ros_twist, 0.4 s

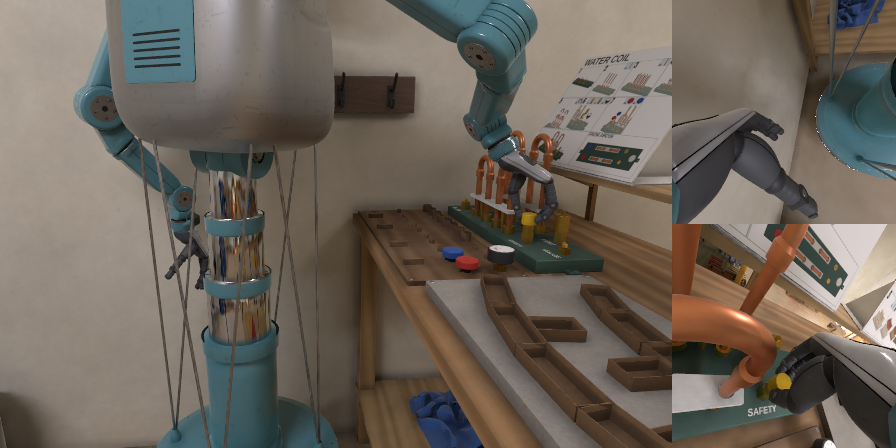R 326 -534 849, 1 0 -100, 2 -100 0, 21, tips 14 30 123, 21 64 124, 4 66 125. L 71 255 622, -52 0 -85, -85 0 52, 96, tips 15 12 123, 21 -106 124, 4 -106 125. Base. Camera -720 -690 1078, 83 50 -25, 52 -85 0

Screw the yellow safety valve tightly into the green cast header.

right_twist: {linear: {x: -0.004, y: -0.002, z: 0.000}, angular: {x: 0.00, y: 0.00, z: 0.28}}
right_gripper: {position: 0.007}
right_thumb: {thumb_x: -0.022, thumb_y: -0.072, thumb_z: 0.032}
right_index: {index_x: 0.002, index_y: 0.041, index_z: 0.016}
right_middle: {middle_x: -0.002, middle_y: 0.025, middle_z: 0.011}
left_twist: {linear: {x: 0.000, y: 0.000, z: 0.000}, angular: {x: 0.00, y: 0.00, z: 0.00}}
left_gripper: {position: 0.096}
left_thumb: {thumb_x: 0.000, thumb_y: 0.000, thumb_z: 0.000}
left_index: {index_x: 0.000, index_y: 0.000, index_z: 0.000}
left_middle: {middle_x: 0.000, middle_y: 0.000, middle_z: 0.000}
cmd_vel: {linear: {x: 0.000, y: 0.000}, angular: {z: 0.000}}
